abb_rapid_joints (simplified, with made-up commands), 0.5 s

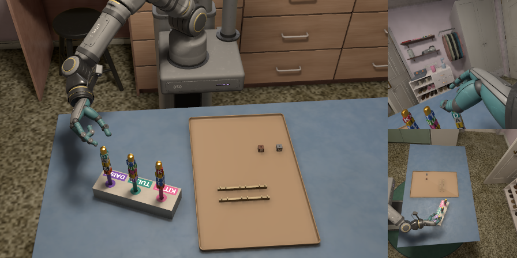R joints 43 36 1 85 -83 -51 131, 602 -246 1056, 61 68 -40, 77 -62 14, 20, tips 13 17 105, 12 62 105, 6 37 62. Torso joints 514. Base. Camera 1371 -81 1852, -70 5 -71, 8 100 0
MoveAbsJ [42.9,35.8,0.6,84.6,-83.3,-50.8,130.6], v10, fine, tool0;
g_MoveTo 19.8;
Set_thumb [12.6,16.8,104.7];
Set_index [12.4,61.7,105.4];
Set_middle [5.7,36.6,61.7];
Set_torso [514.3];
Set_base [0.0,0.0,0.0];

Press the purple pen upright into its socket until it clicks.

MoveAbsJ [35.1,29.2,-5.0,84.0,-99.2,-39.7,129.5], v80, fine, tool0;
g_MoveTo 19.9;
Set_thumb [12.7,15.9,104.7];
Set_index [12.4,61.5,105.4];
Set_middle [5.7,36.7,61.9];
